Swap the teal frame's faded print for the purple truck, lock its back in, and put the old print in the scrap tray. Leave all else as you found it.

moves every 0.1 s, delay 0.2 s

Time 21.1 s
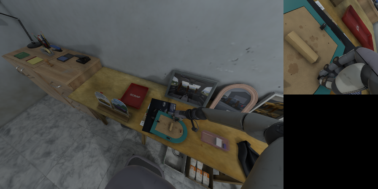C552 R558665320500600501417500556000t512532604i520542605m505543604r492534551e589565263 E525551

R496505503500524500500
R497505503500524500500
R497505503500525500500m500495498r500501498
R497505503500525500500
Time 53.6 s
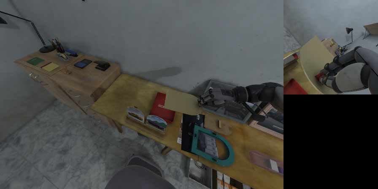C552 R567596310459591510413458527000t513535604i520545606m506545605r492536547e594547234 E525551

B500572499
Rm499492495r500501500 B500570500
B500567500
B500564500
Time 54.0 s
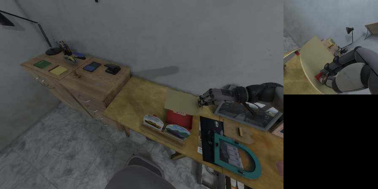C552 R568597310459591510413458527000t513535604i520545606m506545605r492536547e595547233 E525551

B500560500
B500555500
B501549500
B501543500
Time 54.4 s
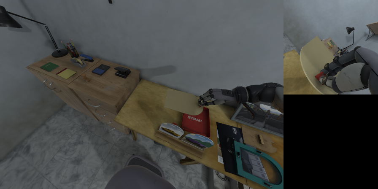C552 R568596310459591510413458527000t513535604i520545606m506545604r492536547e596547233 E525551

B500537500
B500530500
B500523500
B500516500
